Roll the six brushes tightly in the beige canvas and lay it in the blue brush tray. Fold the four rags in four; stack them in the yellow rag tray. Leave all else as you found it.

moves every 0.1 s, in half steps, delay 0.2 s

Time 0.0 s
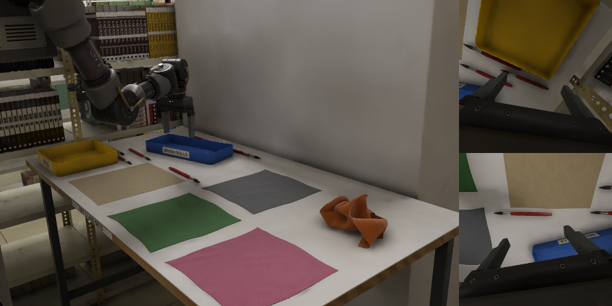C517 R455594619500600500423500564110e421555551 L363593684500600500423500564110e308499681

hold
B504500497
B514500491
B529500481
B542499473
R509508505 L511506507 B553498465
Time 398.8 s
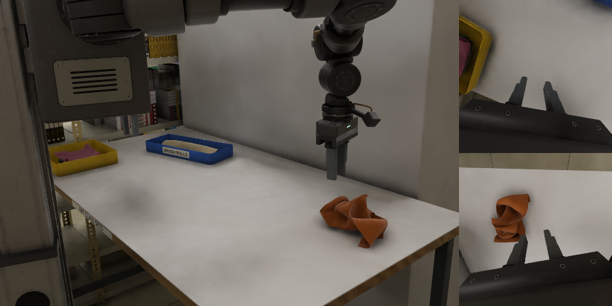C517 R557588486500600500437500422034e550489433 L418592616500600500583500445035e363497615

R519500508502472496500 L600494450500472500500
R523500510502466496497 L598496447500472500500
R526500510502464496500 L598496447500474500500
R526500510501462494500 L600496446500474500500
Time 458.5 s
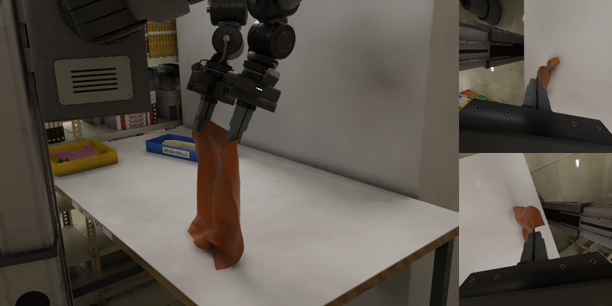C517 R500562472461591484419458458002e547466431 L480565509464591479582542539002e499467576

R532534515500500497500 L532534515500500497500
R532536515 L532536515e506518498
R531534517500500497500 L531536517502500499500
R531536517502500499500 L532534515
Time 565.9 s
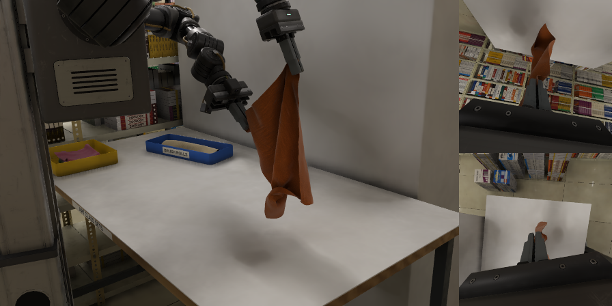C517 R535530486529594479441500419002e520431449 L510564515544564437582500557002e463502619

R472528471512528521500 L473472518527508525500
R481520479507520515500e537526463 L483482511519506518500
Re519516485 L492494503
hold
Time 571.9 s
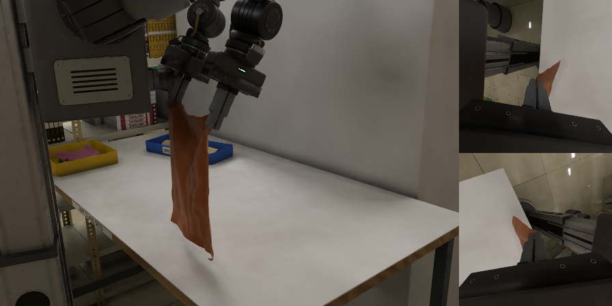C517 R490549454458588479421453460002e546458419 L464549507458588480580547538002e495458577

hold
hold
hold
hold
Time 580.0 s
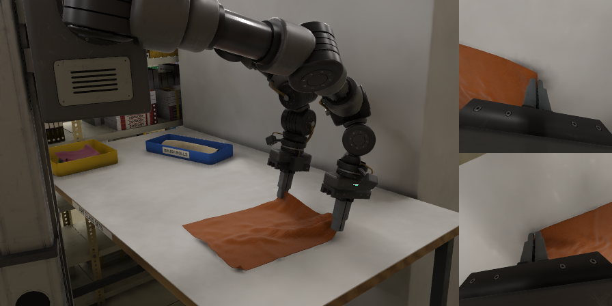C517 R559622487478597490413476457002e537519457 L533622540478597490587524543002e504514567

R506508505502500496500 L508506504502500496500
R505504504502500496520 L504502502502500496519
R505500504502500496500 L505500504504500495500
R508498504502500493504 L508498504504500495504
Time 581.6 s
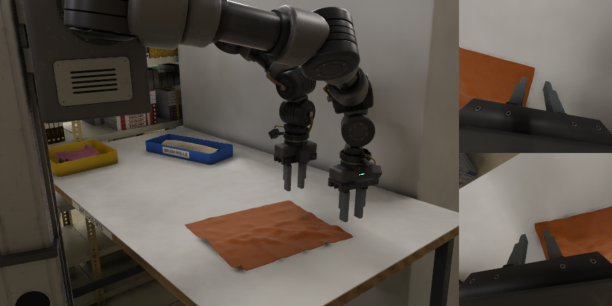C517 R568617492497600498410497456034e542513450 L542617545496600498590504544034e503509571

R473478488502490499500 L493468498500516497500
R460464481503484498500 L492450496501526494500
R450460478502480496503 L492448493502532496503
R444460477502478496500 L495454491502534496500
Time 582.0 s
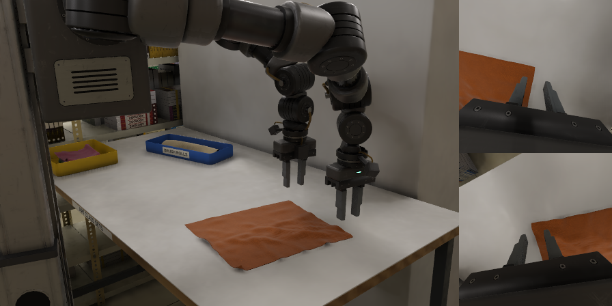C517 R564614490498600499413498451034e545509444 L541613544498600499594502535034e503505573

R438466479502476499500 L497470487502534499500
R435472482500470500500 L499480488500536500500
R434476483500466500500 L500484487500536500500
R432482484500464500500 L502486486500536500500
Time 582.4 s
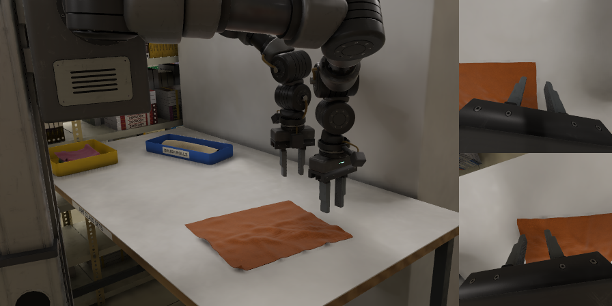C517 R554607486500600500420500439037e548504437 L540606542500600500599500515037e503499574

R431486486498464501500 L502488483500534500500
R426488486498464501500 L502488480498536501500
R429486487500464500503 L504488479500534500503
R429486487500464500500 L503490478500536500500
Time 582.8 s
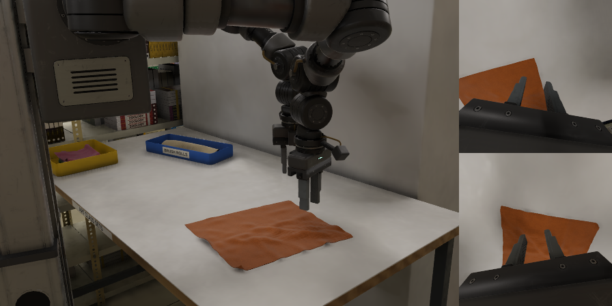C517 R540604484501600500438500422037e549500434 L541603540500600500600500491037e505495572

R430488488498464501500 L503492475500534500500e503504488
R431492493500464503500 L502494473500534500500
R434494500501462502500e492494529 L504496472500534500500
R442494504500462500500 L505496471500536500500
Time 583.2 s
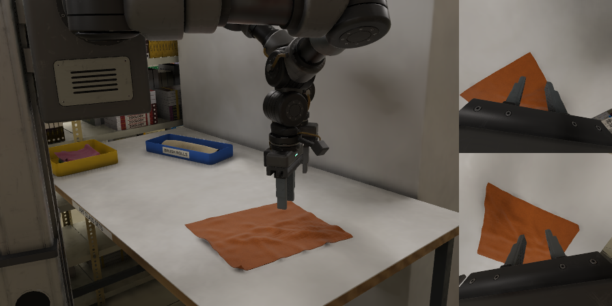C517 R526601481500600500459500409040e549499435 L541601535500600500594500467040e506494569

R451496508500462500500 L504496469500536500500
R455498510498462501500 L503496465500536500500
R454500513498462501500 L503498465500534500500
R454500516500460500500 L505500464500534500500
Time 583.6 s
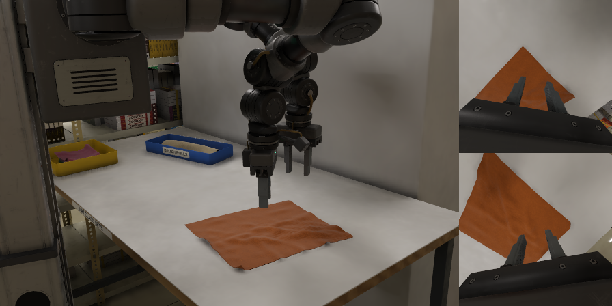C517 R515600482500600500484500401040e548498441 L542601529500600500584500445040e507493564

R452500517500460500500 L506500465500536500500
R452500517500460500500 L505500464499536498500e509508475
R451500515500460500500 L505498461499536498500e508506474
R453500514500462500500 L505500464500534500500e507506469
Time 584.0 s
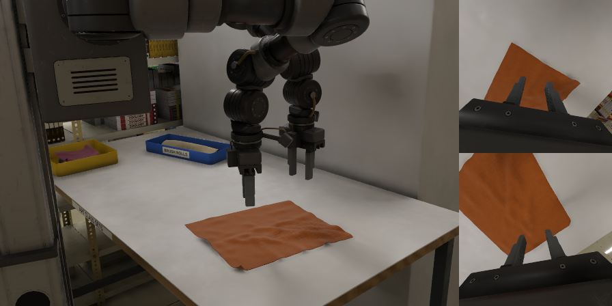C517 R506600485500600500511500401040e545498449 L543601522500600500568501427040e509492557

R455500514500464500500 L506500465500534500500
R464498513500470500500 L502500470500528500500
R475498510500478500500 L501498479500520500500
R486500505500488500500 L501500489
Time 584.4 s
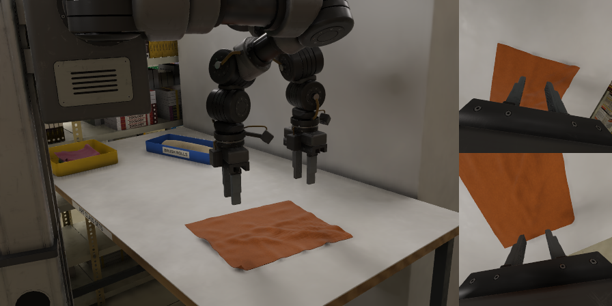C517 R497600488500600500536500407040e540499458 L544601515500600500549500413040e510493552

hold
hold
R500500500
hold
R497506500 L498506501
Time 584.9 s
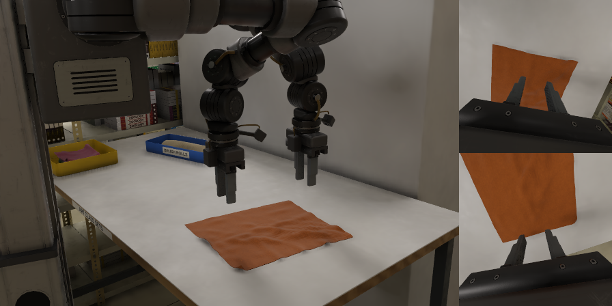C517 R495600489500600500543500410040e539499461 L544601513500600500543500410040e511493549

R498520501 L497518502
R498536501e495526504 L497536502e498538501
R498548501e494542499 L497548502e495556506
R497554502500498500500e494562489 L497556502e494560505
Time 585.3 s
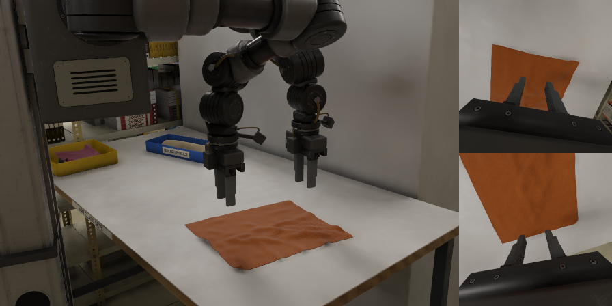C517 R495603489500600500543500410040e538501461 L544603513500600500543500410040e511494549

R497558502e495572484 L495558504
R497552502 L495552504
R497538500 L497538502500498500500
R498526501 L498526501
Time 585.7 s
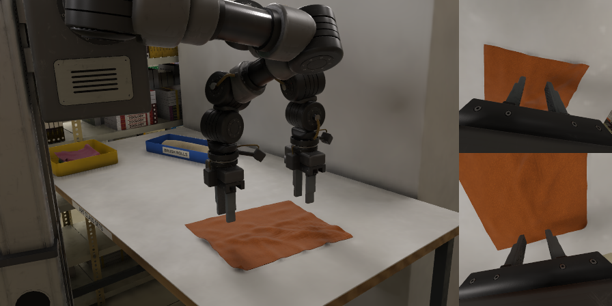C517 R494613490500600500544500410040e537512460 L543614514499600500543500410040e510505549

R498518501 L498520501
R500518500 L500518500e496522498
R500520500e497524490 L500520500e494528502
R500524500e499530486 L500524500
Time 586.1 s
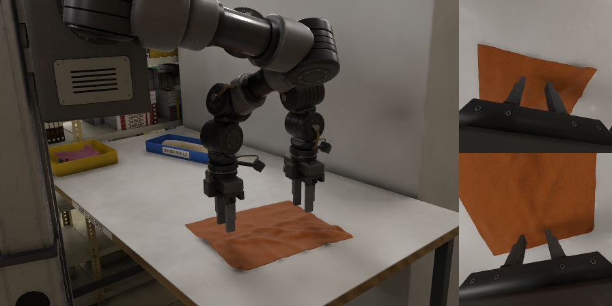C517 R494619490500600500544500410040e536517459 L543619514500600500544500410040e509510548

R500526500e497538482 L500524500
R500522500e497528487 L499522498
R499516498 L500516500
R500512500 L500512500
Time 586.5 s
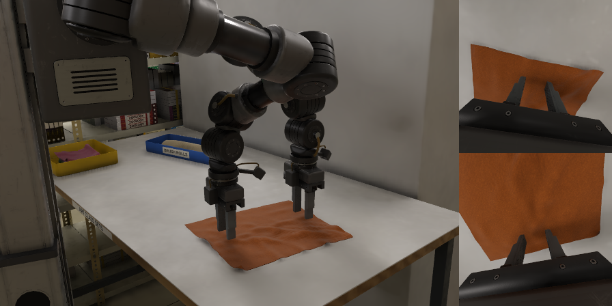C517 R494624490500600500544500410040e535523457 L543624514499600500544500410040e508515547

R500512500 L500512500
R498512501 L500514500
R500514500 L500514500
R500512500 L500510500e494514502
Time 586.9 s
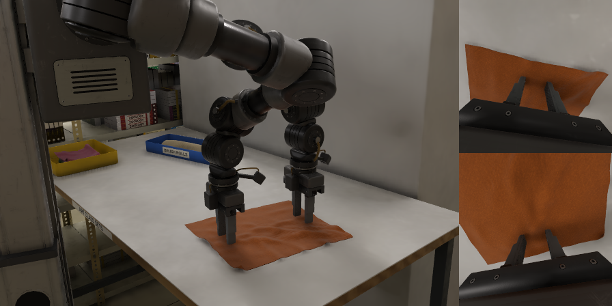C517 R494626490500600500544500410040e535526456 L543626514499600500544500410040e508518546

L497506500500500500497
R500504500500500500497
hold
hold
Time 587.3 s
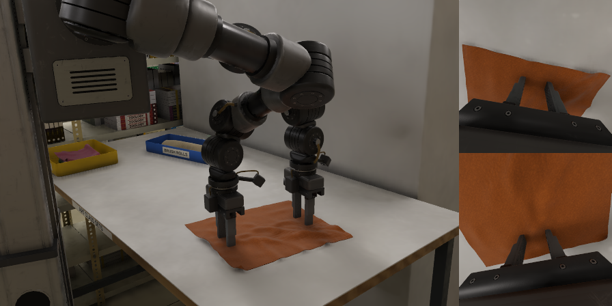C517 R494628490500600500544500410040e534527456 L543627514500600500544500410040e507520546

R500504500500500500497 L500506500500500500497
hold
R502504499500500500495 L500506500500500500495
hold
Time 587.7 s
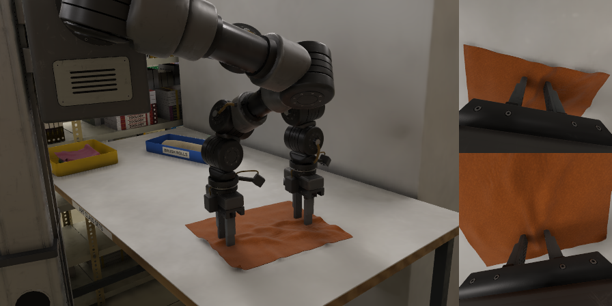C517 R494628490500600500544500410034e534527456 L543627514500600500544500410035e507520546

R502504499500500500495 L498506501500500500495
hold
hold
hold
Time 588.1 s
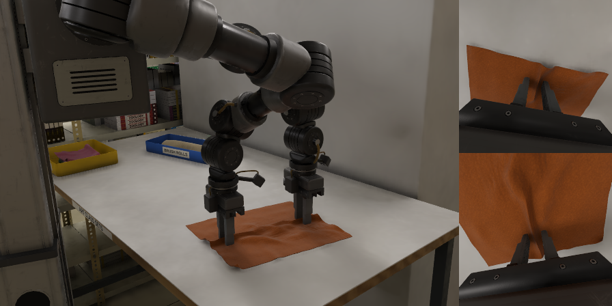C517 R494628490500600500544500410025e534527456 L543627514500600500544500410025e507520546

R502504499500500500496 L498506501498500501496
hold
L500506500
hold
R500504500498500501495 L500506500500500500495
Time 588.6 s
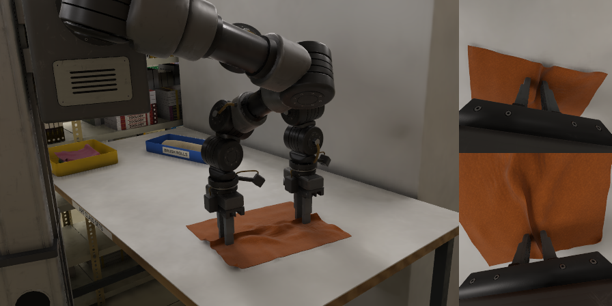C517 R494628490500600500544500410021e534527456 L543627514500600499544499410021e507520546

hold
hold
hold
R502504499500500500496 L500506500500500500495
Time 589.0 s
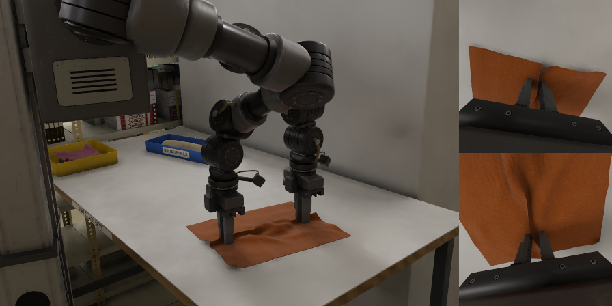C517 R494628490500600500544500410016e534527456 L543627514500600500544500410017e507520546

hold
hold
hold
R502504499500500500494 L500506500500500500494
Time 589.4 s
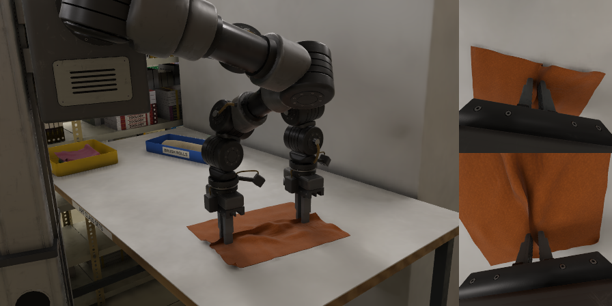C517 R494628490500600500544500410013e534527456 L543627514500600500544500410012e507520546

R502504499500500500494 L500506500500500500494
L498506501
R500504500500500500495
hold
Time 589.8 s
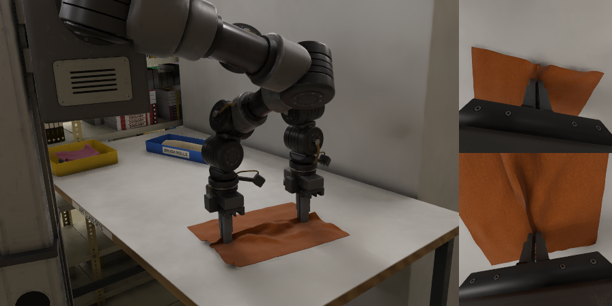C517 R494628490500600500544500410004e534527456 L543627514500600500544500410004e507520546

hold
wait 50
R502494499 L498496501
R502482499 L498486501
R500474500 L500476500500500500495
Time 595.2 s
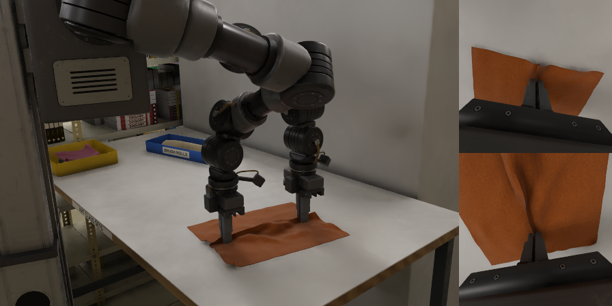C517 R494628490500600500544500410002e534527456 L543627514501600500544500410003e507520546

R497472500 L500472500
R497474500 L500470500
R499472498 L500470500
R500468500 L500464500
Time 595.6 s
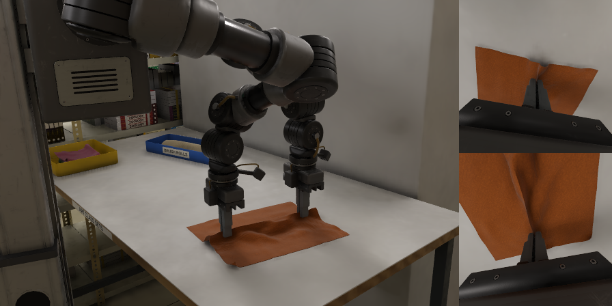C517 R494623490500600500544500410002e535524456 L543623514500600500544500410002e508517548

R500462500 L501458502
R500458500 L500452503
R500458500 L498454501500500503500
R500456497500498500500 L497452502500498503500
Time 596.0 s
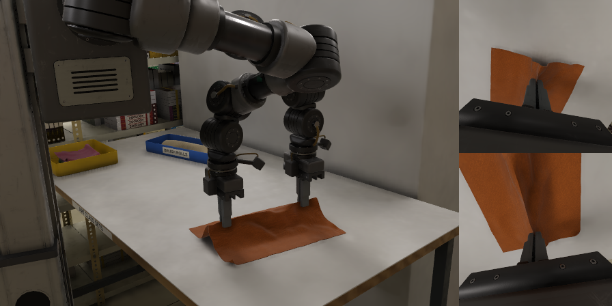C517 R494616490500600500544500410002e537520457 L543616514501600500544500410002e508512551

R502458496500496500500 L498452504500494500500
R502458493500494500500 L496452505500492500500
R504458495500494500500 L496454508500490500500
R502458493498492501500 L491456512500488500500
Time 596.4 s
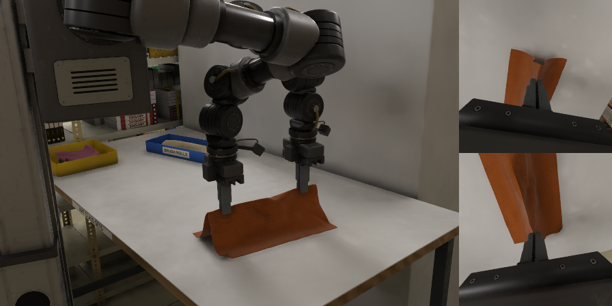C517 R494606489500600501546500411002e539512457 L543605515500600500547500412002e509503555

R503460490498490501500 L488456514500484500500
R507460487500484500500 L482460516500476500500
R508464481500478500500 L476464518500468500500
R513466477500472500500e512458486 L471472518501464502500e489484534
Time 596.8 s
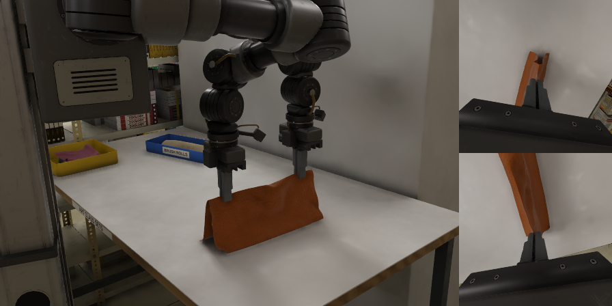C517 R495599488500600500551500414002e540506457 L541597517500600500554500416002e509499559

R512470473500468500500e512464480 L466478519500464503500e488488537
R515476471500466500500 L461484518500462503500e489492534
R514482472500464500500 L458486515500462500500
R514488472500464500500 L456492512500462500500
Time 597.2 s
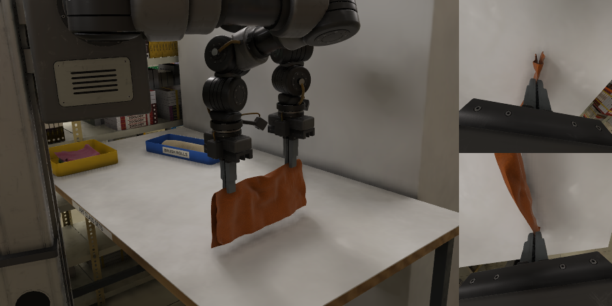C517 R497593483500600500566500425002e543499454 L535592521500600500573500432002e507496566

R512492470500464500500 L455496510500462500500
R514494472500464500500 L452496507500462500500
R515496473500464500500 L451498505501464502500e493496518
R513496475499464498500 L451498502501466502500e497486510
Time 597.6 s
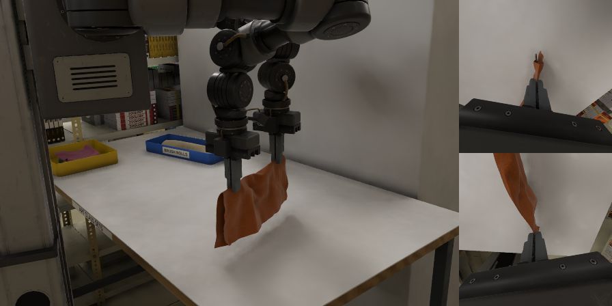C517 R500590477500600501583500444002e545496448 L526590523500600500588500453002e504496573

R513496475499464498500 L453498501501466502500e494486512
R513496477500462500500 L453496498500466500500e494498512
R512502480498464501500 L451502495498466501500e496506508
R512502480500464500500 L452504494498468501500
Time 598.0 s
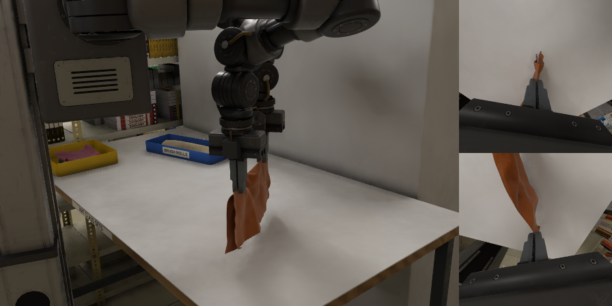C517 R502589472501600500594500466002e547495443 L517589524500600500597500475002e503495576

R515498483500464500500 L454500493500470500500e502494496
R515500483500464500500 L454500493500470500500e504486492
R512502486500464500500 L451500490501470502500e506490488
R512502486500464500500 L453502488501470502500e506502488
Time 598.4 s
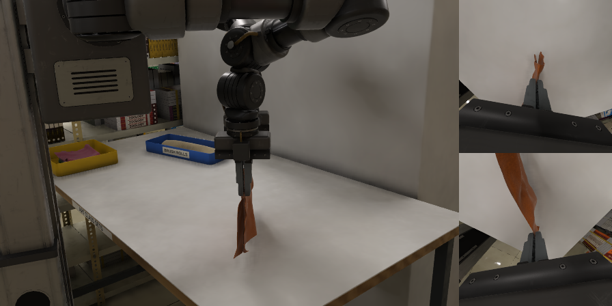C517 R505590469500600500600500490002e549495437 L508590522500600500600500496002e502496577

R513502490500464500500 L453502488501472502500e505510491
R509502493500470500500 L463502491500476500500e504510492
R508500497500478500500 L472500494500482500500e504504495
R504502499500486500500 L481502495500488500500e504500492
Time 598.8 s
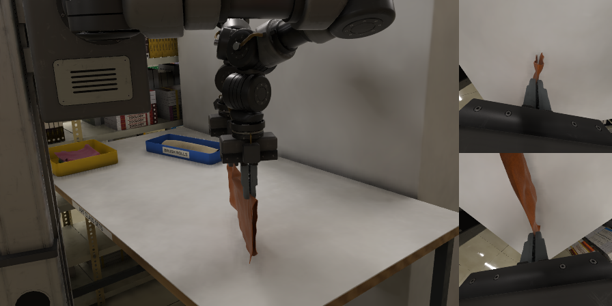C517 R508590466500600500599500515002e550495433 L499590520500600500599500516002e503495575

R504504499500490500500 L485502497500490500500e502502493
R504504499500490500500 L485502494500490500500
R506504501500488500500 L482504493500488500500
R506504501500486500500 L481506492500486500500
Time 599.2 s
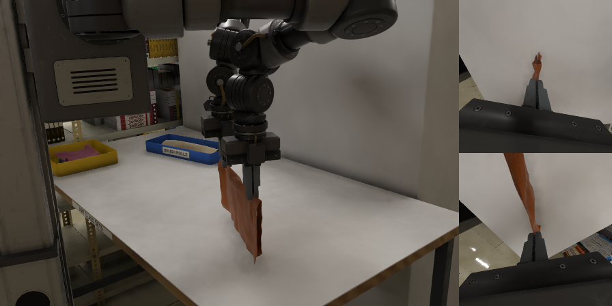C517 R509591466500600500597500524002e550495431 L495591519500600500597500525002e504496573

R506504501500486500500 L481506492500486500500
R506504501500486500500 L481504492500486500500
R506504501500486500500 L481504492500488500500
R503504500500488500500 L484504495500490500500e504502489
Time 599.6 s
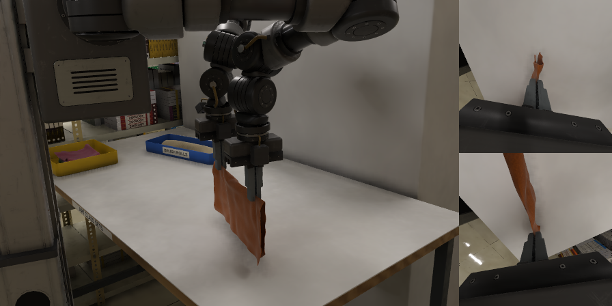C517 R510591466500600500594500533002e551496430 L491592518500600500594500533002e505497571

R503504500500492500500 L489504496500492500500e506492488
L493502498
hold
hold
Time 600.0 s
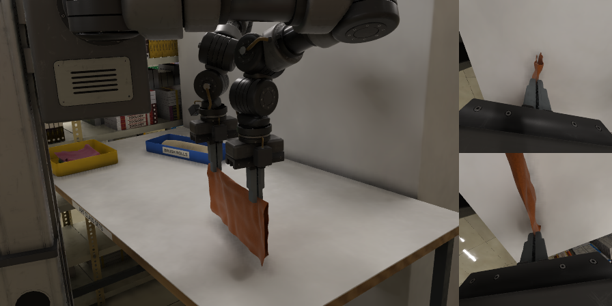C517 R511592466500600500592500540002e551496429 L489592517500600500592500540002e506498569

hold
hold
hold
hold
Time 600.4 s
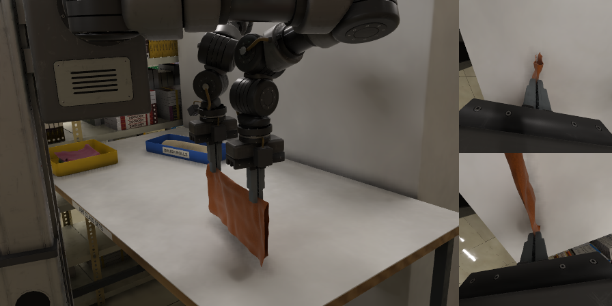C517 R511592466500600500592500540002e551497429 L488592517500600500592500540002e506497568

hold
hold
hold
hold
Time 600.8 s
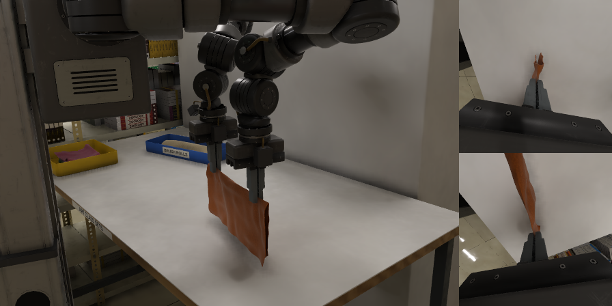C517 R511592466500600500592500540002e551497429 L488592517500600500592500540002e506497568

hold
hold
hold
hold
hold
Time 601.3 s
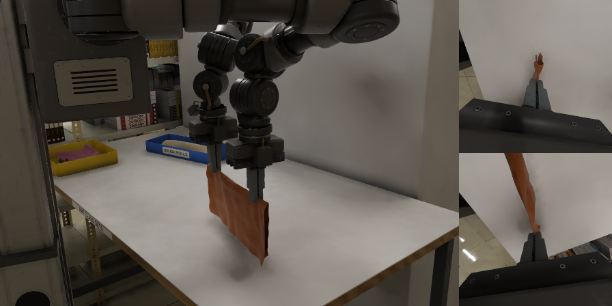C517 R511592466500600500592500540002e551497429 L488592517500600500592500540002e506497568

R501506502 L501506502500500503500
R504514502500500503500 L504514502498500504500
R508520504498500504500 L508520504498500504500
R514524505496500505500 L513524507496498505500
R522528508496498508500 L523528510496498508500
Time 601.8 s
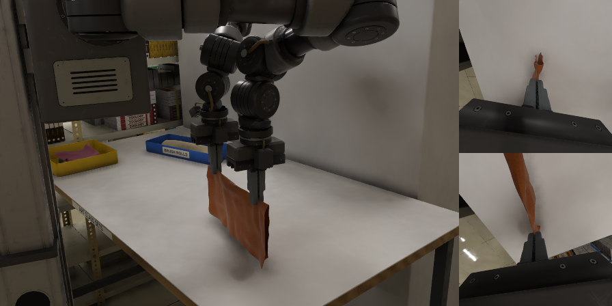C517 R511594466499600500592501540002e551498429 L489594517498600499592502540002e505498569

R531530514496500511500 L531530514494500512500
R539532518495500514500 L539532518494500512500
R543536520494500515500 L543534520493500513500
R545538518494500515500 L545538518493500513500
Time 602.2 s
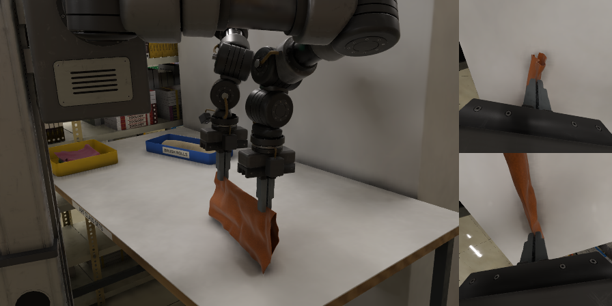C517 R516599468493600497592508540002e551501427 L494600519492600496591509540002e503503575

R543540520495500514500 L545542518493500513500
R543544520495500514500 L543546520495500514500
R545546518494500512500 L542548518495500514500e502524486
R542546518494500515500 L543546517494500515500e506522478
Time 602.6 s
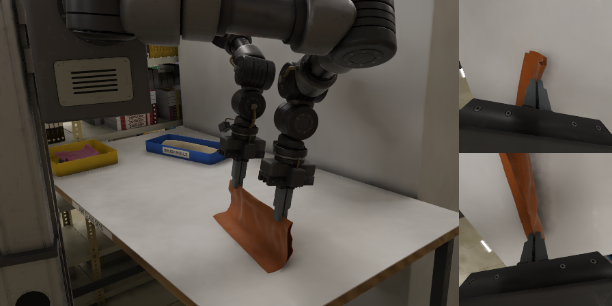C517 R524607472482598493590519539002e550506427 L502607523482598492590519539002e500507579

R540546519492500516500 L541544517492500516500
R536544517492500516500 L538544516492500516500
R534540514493500513500 L532540515493500513500
R530534512496500511500 L528534514494500512500
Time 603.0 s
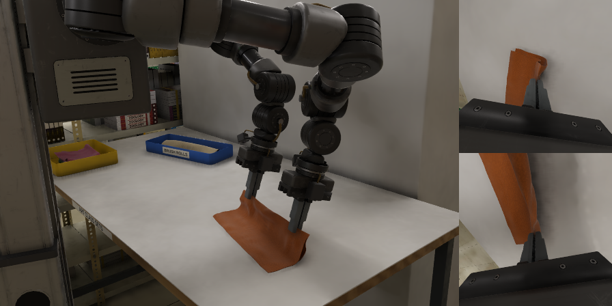C517 R533617476472595488587531538002e548512434 L511617526472595488587531538002e501512575

R526528510496500511500 L524528512496500508500
R519520508 L518520507498500507500
R514514505496500505513 L513512507499500506513
R508506504
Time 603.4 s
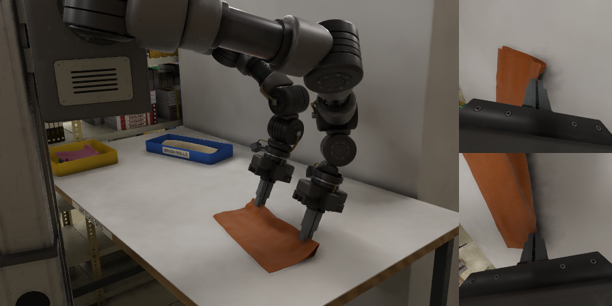C517 R538623478464592485584539537002e543518445 L516623529464592484585539537002e502518568

R501500502498500501524 L504500502500500500524
R501496502 L503498500
R505496504502500499513 L507496502500500500508
R518496507502500496500 L515496506502500496500
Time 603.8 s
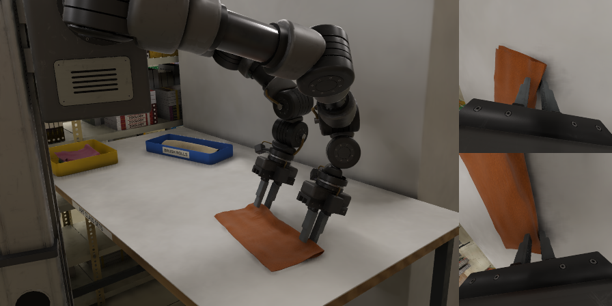C517 R540624479462591484584541536024e540520449 L518624529463591484584541536026e503520565

R526494510504500492500 L523494510504500492500
R529490511508500484500 L528490514508500484500
R527482512510500477500 L527482512510500477500
R523468510511500471500 L523468510512500473500
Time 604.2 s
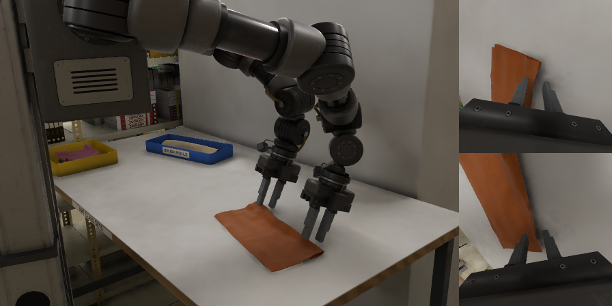C517 R543623480466593485585537537030e540519450 L521623531466593485585537537030e503519565

R516460508512500473500 L516460505512500473500
R508468504509500483500 L508470504507500482500
hold
hold
